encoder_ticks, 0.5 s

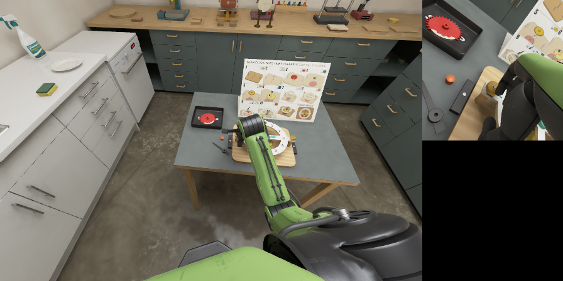R joints 14 15 111 -91 24, 530 -265 92, 0 0 -100, 92 -39 0, 23, tips 17 21 106, 16 73 108, 6 44 74, -10 40 66. Torso joints 771. Base. Camera 122 -20 669, 59 -17 -79, -27 -96 0
2206,2215,3308,1017,2318,23,17,21,106,16,73,108,6,44,74,-10,40,66,771,0,0,2048

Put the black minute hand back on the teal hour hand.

2164,2132,3249,1142,2187,23,17,21,106,16,73,108,6,44,74,-10,40,66,771,0,0,2048
